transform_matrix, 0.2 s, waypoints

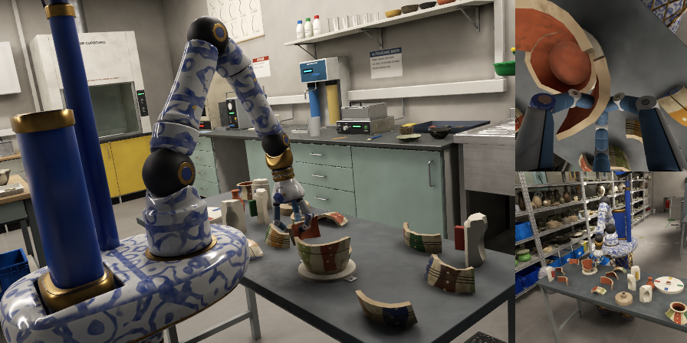R 405 24 91, 3 -17 -99, -14 98 -17, 6, tips 0 -19 132, 6 4 132, -5 4 131. Base. Camera -279 -873 499, 53 82 -20, 82 -56 -13
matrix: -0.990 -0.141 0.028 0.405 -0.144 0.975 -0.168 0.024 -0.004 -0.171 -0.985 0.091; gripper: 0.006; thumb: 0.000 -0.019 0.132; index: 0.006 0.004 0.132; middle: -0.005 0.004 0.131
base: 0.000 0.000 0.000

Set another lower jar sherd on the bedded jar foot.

matrix: -0.990 -0.141 0.024 0.405 -0.144 0.976 -0.161 0.023 -0.001 -0.163 -0.987 0.090; gripper: 0.000; thumb: 0.000 -0.010 0.127; index: -0.004 -0.003 0.123; middle: 0.004 -0.002 0.123
